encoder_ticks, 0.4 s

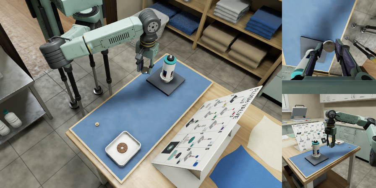R joints 52 107 -67 116 -63 102 138, 605 70 141, 0 0 -100, -93 -38 0, 38. Torso joints 618. Base. Camera 1074 -384 804, -44 41 -80, 64 77 5
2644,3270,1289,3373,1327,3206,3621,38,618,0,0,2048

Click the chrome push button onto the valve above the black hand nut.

2496,3361,1283,3203,1368,3242,3631,29,618,0,0,2048
